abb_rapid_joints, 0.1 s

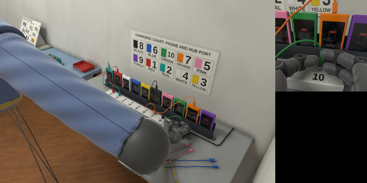R joints 47 65 -109 90 53 -9 164, 786 -512 912, 97 20 -15, 20 -98 -1, 5, tips 0 -17 159, 15 7 162, -15 14 161. Torso joints 912. Base. Camera 39 -950 1661, 58 61 -54, 73 -69 1
MoveAbsJ [46.7,65.3,-108.6,90.3,52.9,-9.3,164.1], vmax, fine, tool0;
g_MoveTo 4.9;
Set_thumb [0.0,-16.5,159.0];
Set_index [15.2,7.4,162.1];
Set_middle [-15.2,14.3,160.8];
Set_torso [912.0];
Set_base [0.0,0.0,0.0];

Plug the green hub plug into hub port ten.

MoveAbsJ [46.7,65.3,-108.6,90.4,53.0,-9.3,164.1], vmax, fine, tool0;
g_MoveTo 0.0;
Set_thumb [0.0,-3.5,151.0];
Set_index [15.2,-4.6,154.0];
Set_middle [-15.2,2.3,154.8];
